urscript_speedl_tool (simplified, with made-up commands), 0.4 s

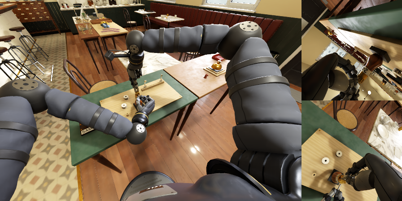R -82 343 421, 14 95 -27, -42 30 85, 0, tips 15 40 124, 24 52 126, 6 54 125, -10 42 56, -22 42 51. L -55 388 367, -45 0 89, -84 -34 -42, 5, tips 16 -36 124, 24 -57 125, 7 -55 125, -10 -43 56, -22 -42 51. Base. Camera 1336, 0 74 67, 100 0 0

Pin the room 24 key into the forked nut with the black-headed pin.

right: speedl(in_tool([0.000, -0.001, 0.006, 0.00, -0.05, 0.22]), a=5)
right: rq_move(255)
right: set_thumb([0.000, 0.000, 0.000])
right: set_index([0.000, 0.000, 0.000])
right: set_middle([0.000, 0.000, 0.000])
right: set_ring([0.000, 0.000, 0.000])
right: set_little([0.000, 0.000, 0.000])
left: speedl(in_tool([0.000, 0.000, 0.000, 0.00, 0.00, 0.01]), a=5)
left: rq_move(255)
left: set_thumb([0.000, 0.000, 0.000])
left: set_index([0.000, 0.000, 0.000])
left: set_middle([0.000, 0.000, 0.000])
left: set_ring([0.000, 0.000, 0.000])
left: set_little([0.000, 0.000, 0.000])
set_base([0.000, 0.000, 0.000])
